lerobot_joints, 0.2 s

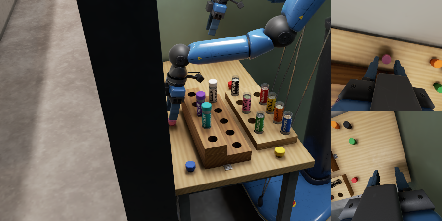R joints 9 -23 136 0 -96 0, 342 -256 174, 29 -4 -96, -15 -99 0, 44. L joints -12 25 62 -2 -75 11, 613 106 58, 19 -1 -98, -4 -100 0, 44. Torso joints 843. Base. Camera 808 1117 832, -14 -79 -60, -97 23 -8
{"right_j1.pos": 8.7, "right_j2.pos": -23.1, "right_j3.pos": 135.9, "right_j4.pos": 0.0, "right_j5.pos": -95.6, "right_j6.pos": -0.2, "right_grip.pos": 47, "left_j1.pos": -12.4, "left_j2.pos": 24.8, "left_j3.pos": 61.8, "left_j4.pos": -2.0, "left_j5.pos": -75.5, "left_j6.pos": 10.5, "left_grip.pos": 47, "t1.pos": 843.0, "forward.pos": 0.0, "left.pos": 0.0, "turn_left.pos": 0.0}

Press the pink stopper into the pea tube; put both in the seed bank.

{"right_j1.pos": 8.7, "right_j2.pos": -23.1, "right_j3.pos": 135.9, "right_j4.pos": 0.0, "right_j5.pos": -95.6, "right_j6.pos": -0.2, "right_grip.pos": 47, "left_j1.pos": -12.4, "left_j2.pos": 25.0, "left_j3.pos": 60.4, "left_j4.pos": -2.0, "left_j5.pos": -74.0, "left_j6.pos": 10.5, "left_grip.pos": 47, "t1.pos": 843.0, "forward.pos": -0.1, "left.pos": 0.0, "turn_left.pos": 0.0}
